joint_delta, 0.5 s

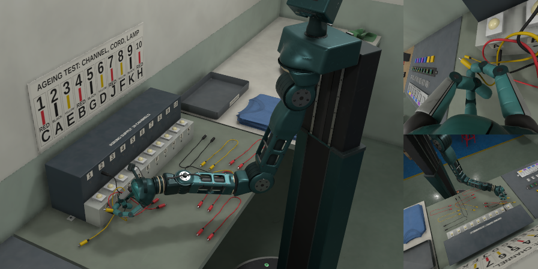R joints 23 9 90 -109 11 -81, 627 -200 884, 78 -29 -56, -59 -3 -81, 14, tips 0 29 105, 8 4 148, -7 4 148. Torso joints 646. Base. Camera 1096 1042 2009, -46 -71 -53, -85 53 3

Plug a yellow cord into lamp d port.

R489465545410426580497t500500500i487493491m513492490 B500500500
